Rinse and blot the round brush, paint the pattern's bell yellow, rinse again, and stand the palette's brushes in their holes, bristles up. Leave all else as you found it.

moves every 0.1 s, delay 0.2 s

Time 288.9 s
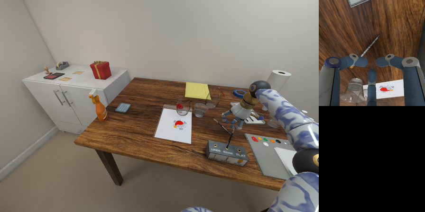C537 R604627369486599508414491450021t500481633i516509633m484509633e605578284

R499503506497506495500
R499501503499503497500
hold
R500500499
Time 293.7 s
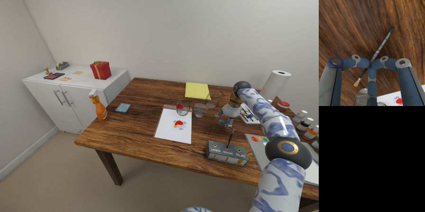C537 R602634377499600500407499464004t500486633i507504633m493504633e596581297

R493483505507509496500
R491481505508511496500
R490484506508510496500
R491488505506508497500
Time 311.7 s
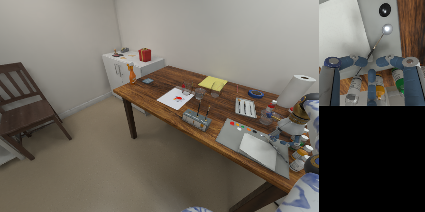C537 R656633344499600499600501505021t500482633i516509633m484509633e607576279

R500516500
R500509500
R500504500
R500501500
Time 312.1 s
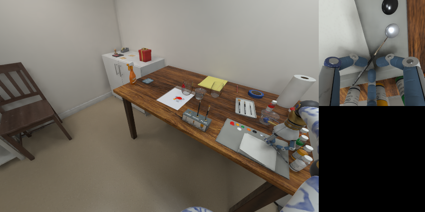C537 R656641344499600500600501505021t500482633i516509633m484509633e609576277

hold
R500500500
hold
Rt500503500i497498500m503498500
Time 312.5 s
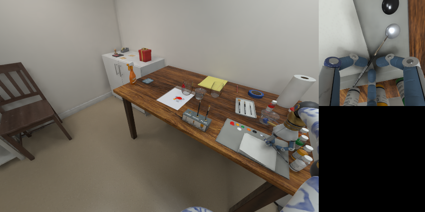C537 R656642344499600500600501505021t500482633i516509633m484509633e609576277

Rt500505500i496497500m505497500
Rt500505500i496497500
Rt500504500i495497500m505497500
Rt500504500i495498500m505497500
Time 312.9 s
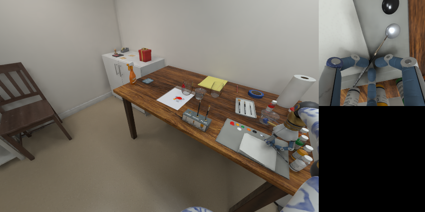C537 R656642344499600500600501505014t500485633i513507633m487507633e609576277

Rt500504500i495498500m505497500
Rt500502500i495497500m505497500
Rt500499499i495497499m505496499
Rt500499499i495496499m506496499
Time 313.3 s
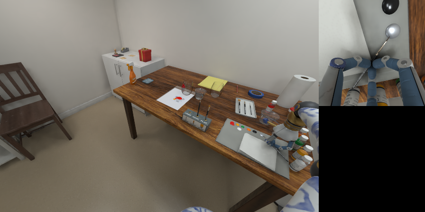C537 R656642344499600500600501505005t500489633i508506634m492506634e609576277

Ri494496498m506496498
Ri494497498m506496498
Rt500504498i495498496m505497495
Rt500507496i492496493m509496492
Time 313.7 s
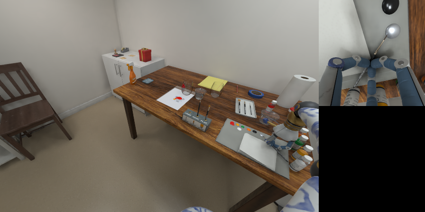C537 R656642344499600500600501505002t500486633i506503635m494503635e609576277

Rt500510494i488494490m512494489
hold
Rm512493490
hold
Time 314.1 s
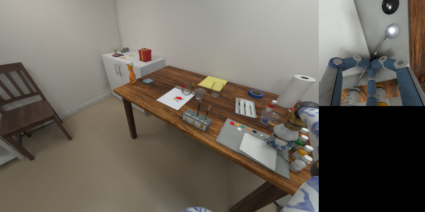C537 R656642344499600500600501505001t500487633i505503634m494503634e609576277

hold
R500498500t500508495i490494491m511493491
R500496500i490495492m511494491
R500492500t500507496i491495493m510494492
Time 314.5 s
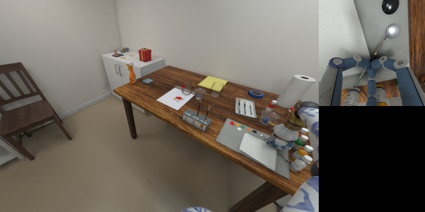C537 R656642344499600500600501505001t500487633i505503634m494503635e609576277

R500488500
R500483500
R500482500
R499485500i492495493m509495493
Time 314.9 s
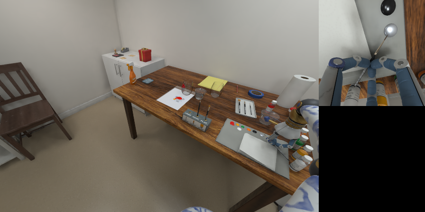C537 R656639344499600500600501505001t500487634i505503634m494503635e609576277

R499489500
R500494500t500506496
hold
hold
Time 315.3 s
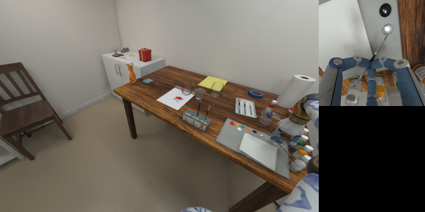C537 R656632344499600500600501505001t500487634i505503634m494503635e607575278

hold
R494499505501501500500
R488497512502503501500
R479494522505505502500
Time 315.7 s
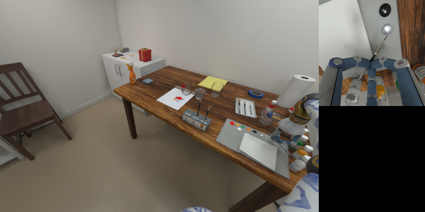C537 R655632344499600500600501505001t500487633i505503634m494503635e607575279

R471493531507507502500e494495503
R466491536509508502500
R465490538510508503500
R464489539510508503500
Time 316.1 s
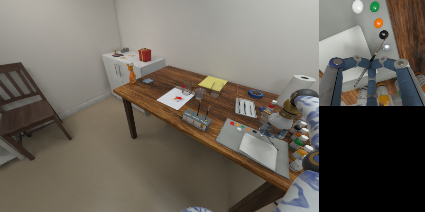C537 R647630353497600507600503498001t500487633i505503634m494503635e605573280

R464489540510507502500
R464489539510507501500
R464489539510506501500
R465489539510506500500
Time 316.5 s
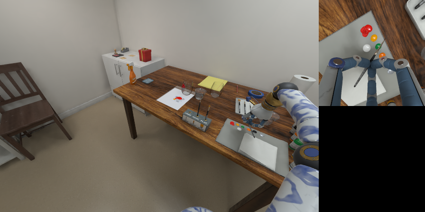C537 R632625370495598521599507487001t500487633i505503634m494503635e600570284

R464488538509505500500
R463487537509505500500e485499513
R463488538509505499500
R463488537510505498500
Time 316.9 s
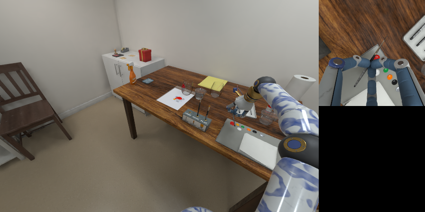C537 R614620390498594535597510478001t500487633i505503634m494503635e592568289

R461488536510504498500
R460488534510504497500
R459489534510505496500
R457489531511506495500
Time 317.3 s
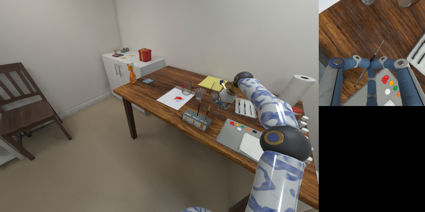C537 R598615406503588548596511473001t500487634i505503634m494503635e584568296

R456489528511506494500
R453489521511506493500e470490503
R451492512511506492500e469485497
R455495497509505493500
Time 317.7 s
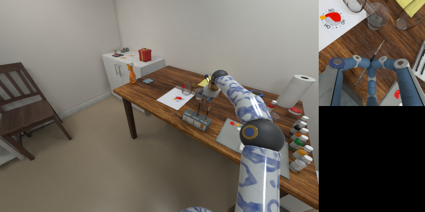C537 R579610420514579559594508466001t500487634i505503634m494503635e571566301

R463499485507503495500
R476501482504502497500
R487502484
R494501490
